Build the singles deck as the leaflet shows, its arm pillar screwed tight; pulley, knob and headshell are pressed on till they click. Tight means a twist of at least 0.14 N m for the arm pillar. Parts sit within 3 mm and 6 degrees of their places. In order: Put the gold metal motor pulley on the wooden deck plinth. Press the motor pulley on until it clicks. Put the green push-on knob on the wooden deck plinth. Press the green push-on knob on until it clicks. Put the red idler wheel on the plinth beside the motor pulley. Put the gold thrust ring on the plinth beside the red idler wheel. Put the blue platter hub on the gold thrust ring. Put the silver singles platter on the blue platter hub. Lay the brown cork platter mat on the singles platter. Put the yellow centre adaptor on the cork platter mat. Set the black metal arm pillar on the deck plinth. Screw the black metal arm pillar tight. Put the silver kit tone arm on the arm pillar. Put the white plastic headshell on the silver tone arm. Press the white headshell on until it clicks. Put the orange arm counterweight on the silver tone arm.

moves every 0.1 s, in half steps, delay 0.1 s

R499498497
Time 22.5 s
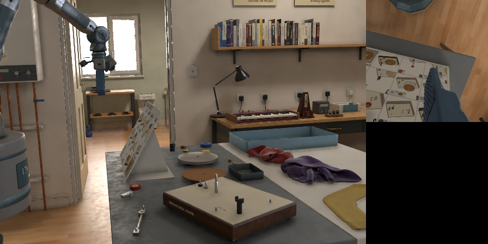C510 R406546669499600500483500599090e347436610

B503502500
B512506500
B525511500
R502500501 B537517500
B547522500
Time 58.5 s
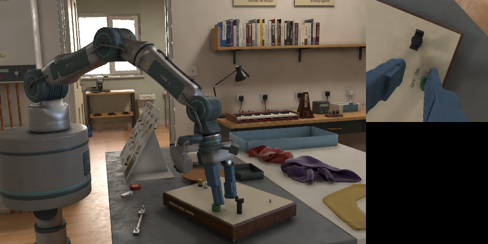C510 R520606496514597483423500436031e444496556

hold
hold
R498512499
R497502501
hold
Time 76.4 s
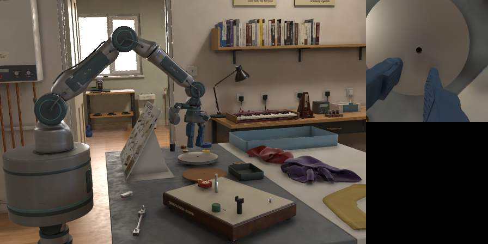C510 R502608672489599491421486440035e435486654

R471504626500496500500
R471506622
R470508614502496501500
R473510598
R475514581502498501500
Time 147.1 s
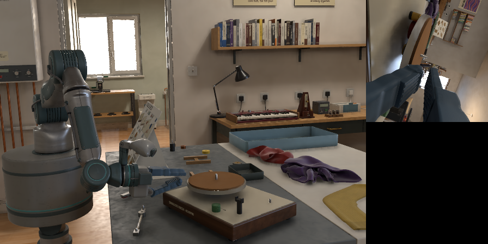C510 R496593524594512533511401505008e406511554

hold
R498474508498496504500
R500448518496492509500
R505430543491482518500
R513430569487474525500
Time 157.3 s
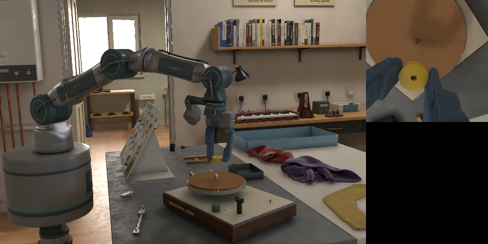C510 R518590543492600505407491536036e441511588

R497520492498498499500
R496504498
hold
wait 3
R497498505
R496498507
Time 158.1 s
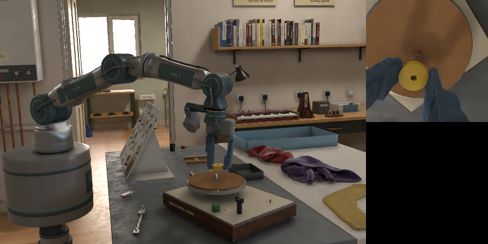C510 R518594540493600504407492535035e442515586

hold
R496496504
R496496503
hold
R496496498
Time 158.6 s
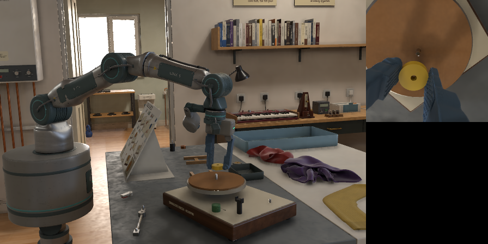C510 R517594541493600504407492535035e441514587

R491500482
R487502469
R486504470
R489504481
R493502492
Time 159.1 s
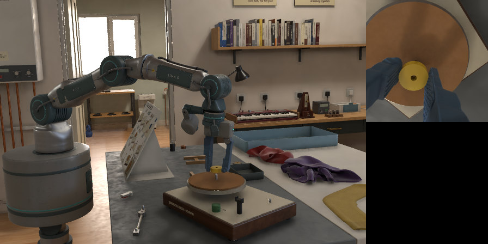C510 R516595536493600504407492535035e441517584

R496502500
R496502503
R496502503
hold
R496502503
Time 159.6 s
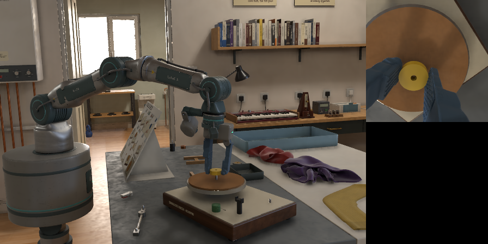C510 R515596535493600504407492535035e441517583

R496502503
hold
hold
R497498501
hold
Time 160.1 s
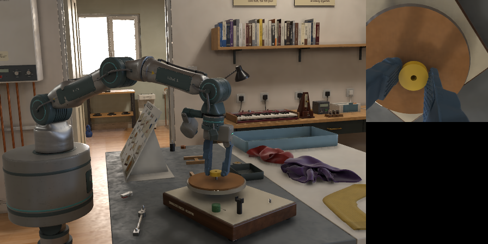C510 R515597535493600504407492535036e441517583

hold
R496506503
R496514503
R496516503
R496508503
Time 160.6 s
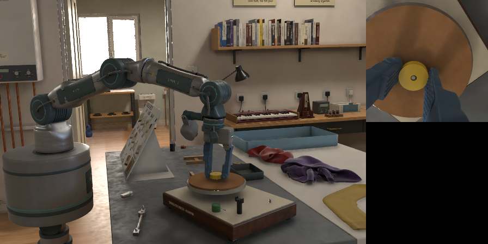C510 R515600534493600504407492535035e441518583

hold
hold
R496498503500500500510
hold
hold
hold
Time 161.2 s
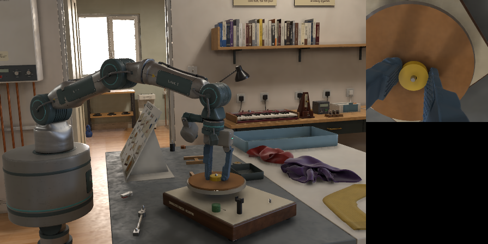C510 R515601535493600504407492535036e441519583

R497496501
R495494502
R492490503
R494478504
R497468501
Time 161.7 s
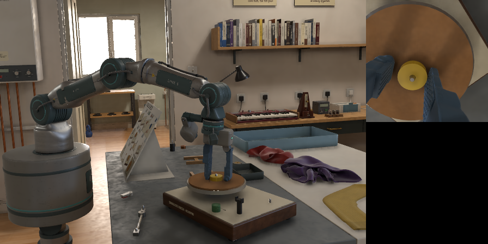C510 R515600535493600504407492535046e441518583

R499474502
hold
hold
hold
R496476513
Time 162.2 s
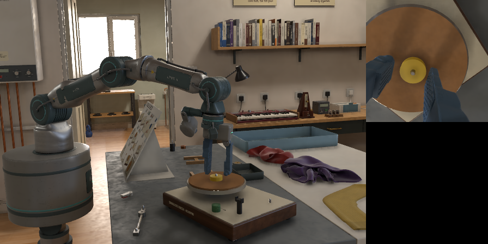C510 R515596535492600504407492535046e441517583

R492456530
R488444561499502497500
R484450586499504497500
R481454609
R480462620500504500493
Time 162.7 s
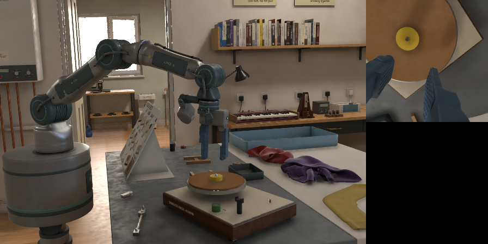C510 R513586548494600503407493536046e437502590

R479466626500506500500
R479468628
R476470629501504498500
R478474630501504498500
R478474630501504498500
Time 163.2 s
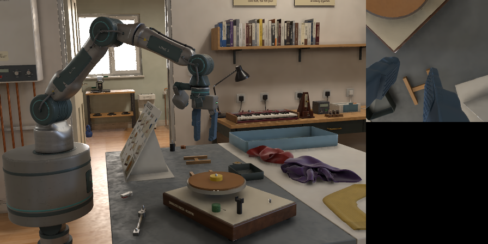C510 R508579581495600503409494540039e429482608

R478476630
R478478630502502501500
R477480631500504500500
R477480631
R475480631501502498500
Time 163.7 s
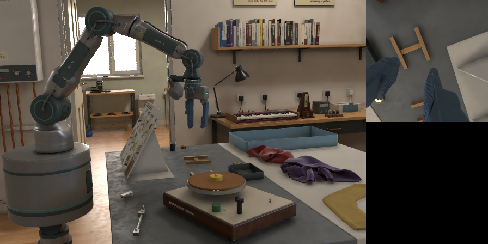C510 R503574614496600502410496543039e420471625

R476482629
R476484629
R475484631503502499500
R473488630501502498500
R473488630501500498500
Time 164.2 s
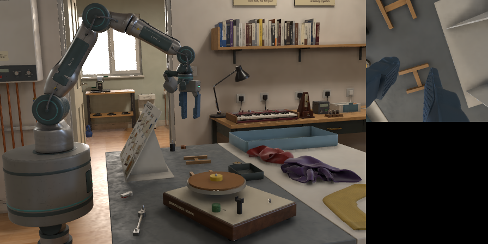C510 R497570648497600502410497544039e413466638

R472492631
R471496631
R470498628501498498500
R468504627
R468510627501496498500
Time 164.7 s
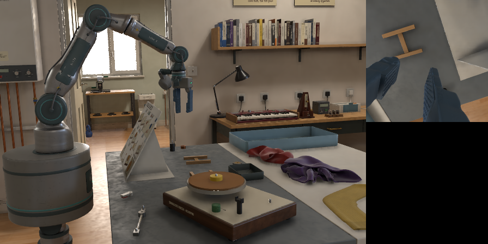C510 R490569681499600500410499543039e409465651

R466520626
R463528623503494499500
R460546612503492499500
R461564601501492498500
R465586579501492498500
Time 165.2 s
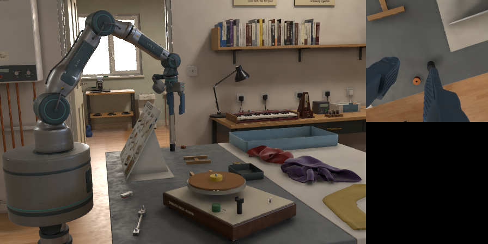C510 R480578713500600500408500539039e409469665

R472598555
R481596529502496501500
R489586513502496501500
R494568504
R496548500
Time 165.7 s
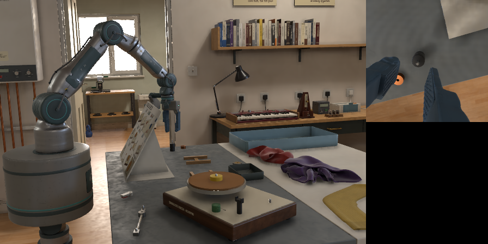C510 R475601724499600499406500535039e415478677

R498524499
hold
R499498497
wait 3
R500498496
R501498494
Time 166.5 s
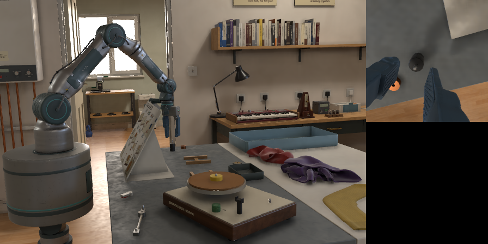C510 R475606724500600500406500535039e417481679

hold
hold
hold
R499508497501500498500
R500518496
R502526496
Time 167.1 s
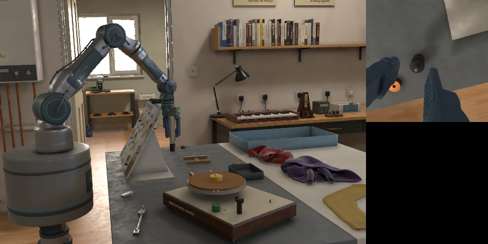C510 R475607723500600500406500535039e418481679

R502526496
R502530496
R499532497
R499530497
R498524499
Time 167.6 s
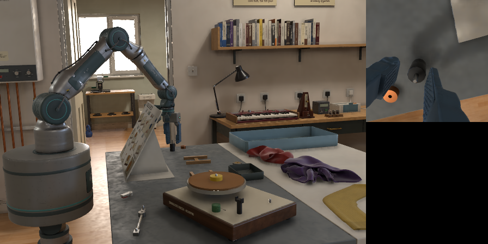C510 R476615723500600500406500535039e421485681

R499518497
R499510497
R499504497
hold
hold
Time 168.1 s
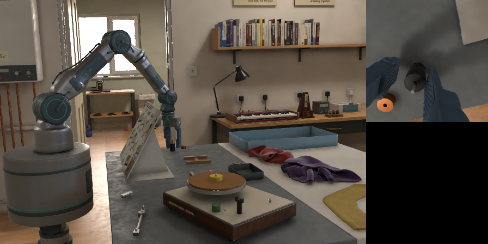C510 R476620723500600500406500535039e423488682

R498496499500498500461
hold
hold
hold
hold
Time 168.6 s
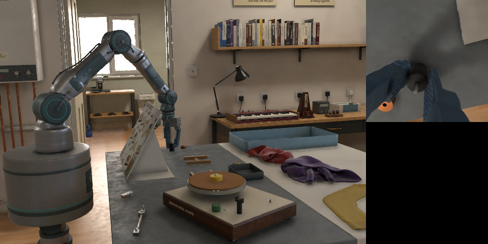C510 R476620723500600500406500534024e423488682

hold
R497490496
R497476496
R499456497
R498438499
R498442499
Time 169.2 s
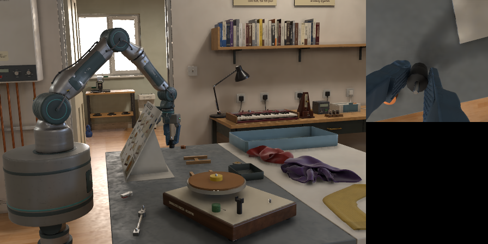C510 R476614723500600500406500534024e421485681

hold
R499492497
hold
hold
R501474498503502499500
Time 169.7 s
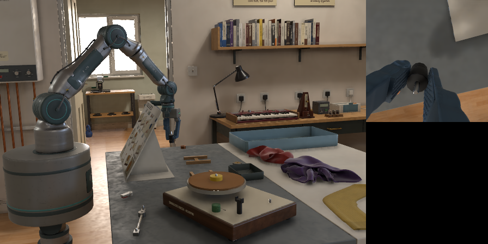C510 R476609723500600500406500534024e419482679

R504452500
R514432498500504500500
R523426494500506500500
R537422485500508500500
R544424475500508500500
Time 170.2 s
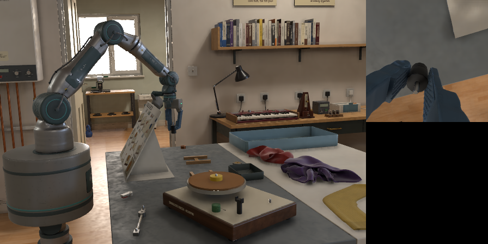C510 R480595722501600501407500537024e416478676

R546436467499506502500
R540452464500504500500
R530468466498504499500
R521476472
R511486483
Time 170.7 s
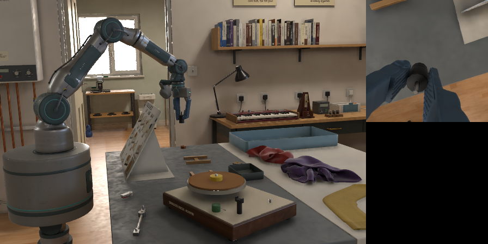C510 R490583715500600500409500542024e417476670

hold
hold
hold
hold
B500494500
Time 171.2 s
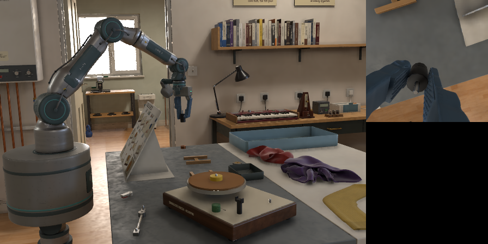C510 R491582714500600500409500542024e418476669

B501482500
R499496493 B502469500
B502458500
B503448500
B503440500
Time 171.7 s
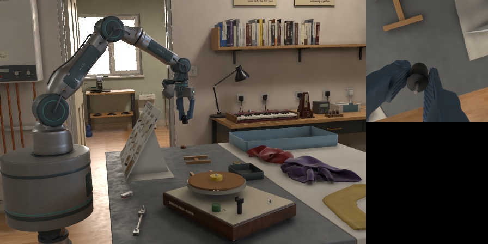C510 R494582700500600500409500542024e420476658

B503435500
B503433500
B504434501
B504437500
B503443500
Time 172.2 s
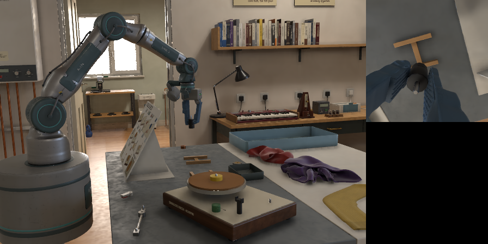C510 R502582667500600500409500542024e427476626

B502452500
B502463500
B502475500
B501488500
hold
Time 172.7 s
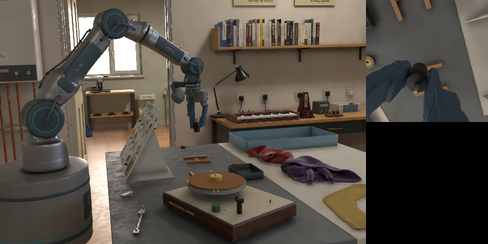C510 R506582647500600500409500542024e432476604

hold
hold
hold
R511488479
R524478461
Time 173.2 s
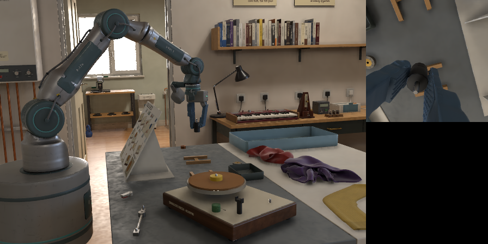C510 R506582647500600500409500542024e432476603

R538470438500498500500
R546468422500496500500
R549470406500494500500
R551472394500494500500
R550476386498492499500
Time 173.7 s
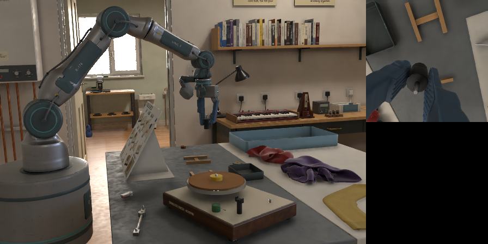C510 R517575629500600501408500539024e435475595

R549482384497488501500
R545486384498486499500
R541490382498488499500
R539492381498486499500
R539496381497484501500
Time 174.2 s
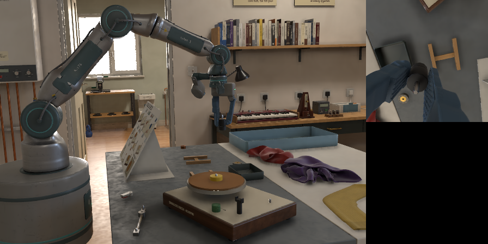C510 R530571599500600501404500529024e440476583

R538500380498484499500
R535502381498484499500
R531504379498484499500
R530508381498484499500
R530512381498482499500
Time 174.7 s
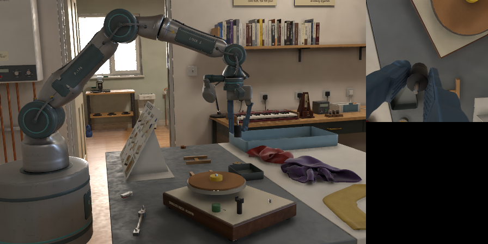C510 R539572567499600500401499514024e447481569

R530514381498482499500
R528518382497482501500
R527524384498480499500
R525534387498480499500
R521544390498482499500
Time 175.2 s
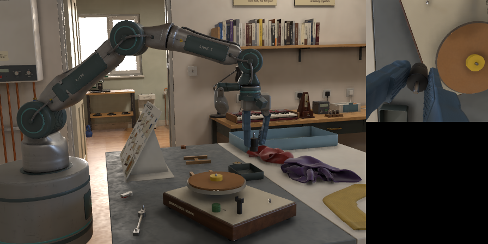C510 R547578536499600500400499496024e455491555

R519556404498484499500
R515568420498486499500
R510572449498490499500
R505570471498494499500
R501556489
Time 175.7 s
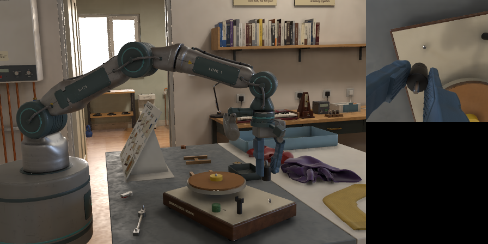C510 R552595516499600500401499484024e463507543

R497542496
R497522501
hold
hold
hold
hold
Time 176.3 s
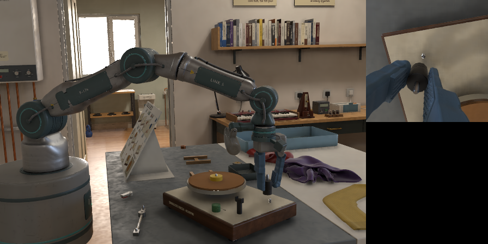C510 R552603514499600500401499483024e465512541

hold
R496496503
hold
R498496504
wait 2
R497498487
R500500473500498500500
R501502471
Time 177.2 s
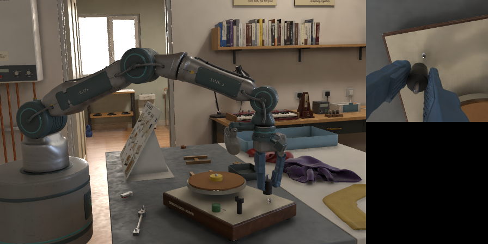C510 R552603514499600499401499483024e465512541

R500502482
R497502492
R496502498
R497502501
R496502503
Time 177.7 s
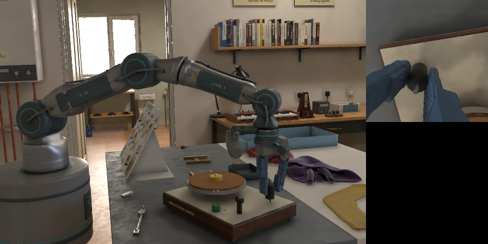C510 R553605509499600500402499482024e466516539

R496502503
hold
R497500501
R497502501
hold
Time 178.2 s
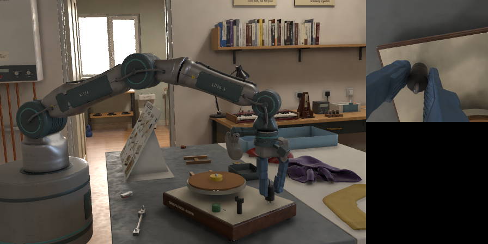C510 R553606509499600500402499482024e466516539

hold
hold
R496500503
R496504503
R496506503
R496504503
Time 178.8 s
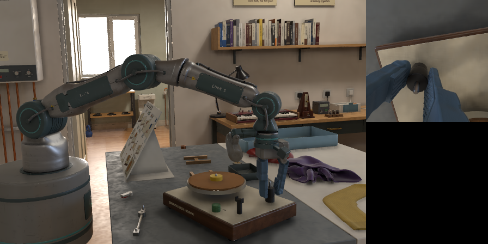C510 R553607509499600500402499483024e466517539

hold
hold
R496504507500546500500
R496504512500592500500
R499504515503614499500
R500504513503614499500
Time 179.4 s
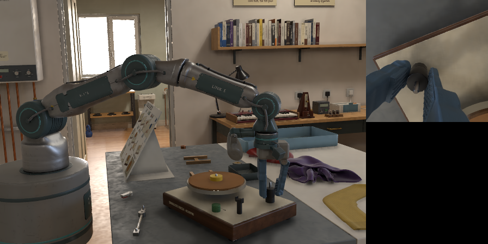C510 R553607510499600500401499514024e466517539

R503504513503614499500
R505504512501614498500
R506504510501616498500
R507504508503616499500
R508504506503616499500
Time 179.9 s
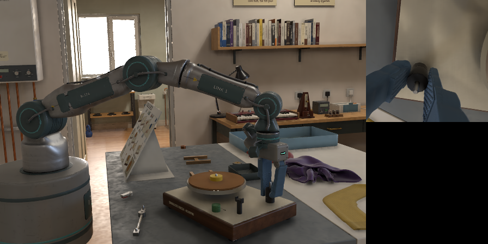C510 R555607512499600500460499592024e467518540

R507504504501614498500
R506504501501614498500
R505504498502616496500
R504504496501616498500
R503504495501616498500
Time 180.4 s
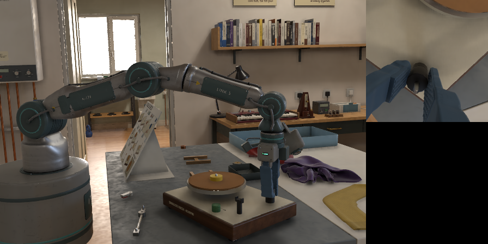C510 R558607512500600501558499581024e469522539

R501504494501616498500
R499504493501616498500
R497504492499616497500
R495504493499616497500
R493504492499614497500
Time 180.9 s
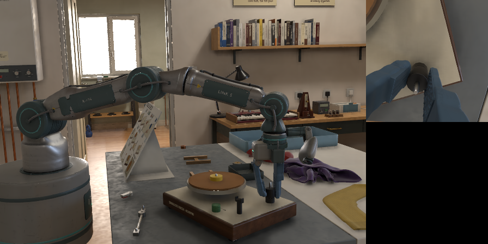C510 R559607509500600500600500491024e469526538

R490504493499614497500
R487504494499616497500
R487504496499616497500
R485504499499616497500
R486504502498608499500
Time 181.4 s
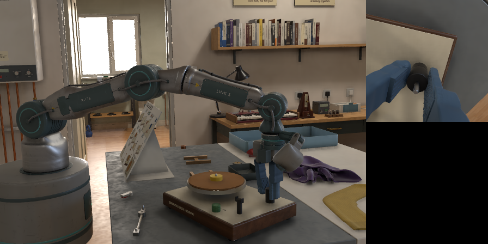C510 R557607507500600500544499410024e468524537

R490504502500568500500
R494504504500526500500
hold
hold
R496504503499500502513
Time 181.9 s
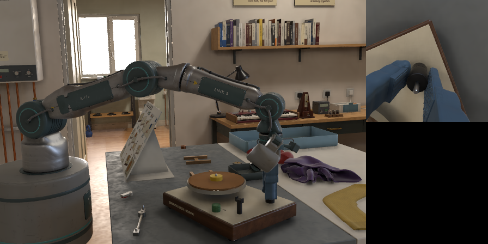C510 R556607507500600499494499400024e467521537

hold
hold
hold
hold
R496496500
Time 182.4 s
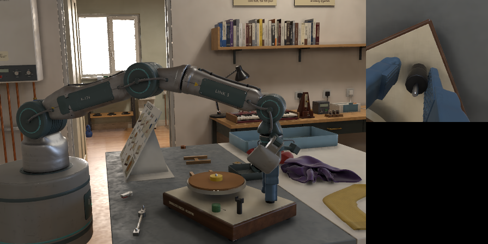C510 R556608506499600499494499400037e468522537

R497496496498494499500
R502496496498456499500
R509496500500414500500
R511496505500392500500
R511498510500388500500
R509496513500388500500
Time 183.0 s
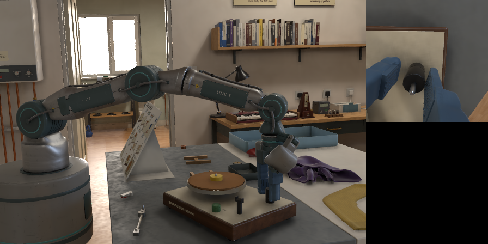C510 R558608506500600499544499410037e469525537

R506496514500388500500
R504498515500390500500
R501498516500390500500
R497498519500388500500
R493496519501388498500
